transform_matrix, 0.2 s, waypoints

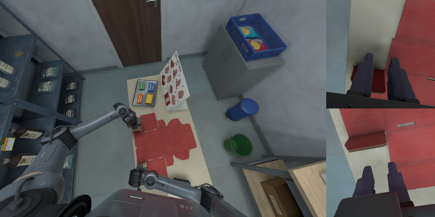R 66 127 67, -1 0 -100, 36 -93 -1, 24. L 369 243 65, 0 0 -100, 35 -94 0, 24. Base. Head 9 69. Camera 215 9 919, 36 6 -93, 15 -99 0
right matrix: 0.933 0.360 -0.009 0.066 0.360 -0.933 0.003 0.127 -0.007 -0.006 -1.000 0.067; gripper: 0.024
left matrix: 0.937 0.351 -0.001 0.369 0.351 -0.937 0.002 0.243 0.000 -0.002 -1.000 0.065; gripper: 0.024
base: 0.000 0.000 0.000
head: 0.150 1.200

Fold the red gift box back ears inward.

right matrix: 0.926 0.376 -0.033 0.064 0.376 -0.926 -0.010 0.073 -0.034 -0.004 -0.999 0.061
left matrix: 0.942 0.334 0.034 0.408 0.334 -0.943 0.007 0.203 0.034 0.005 -0.999 0.061
head: 0.149 1.200
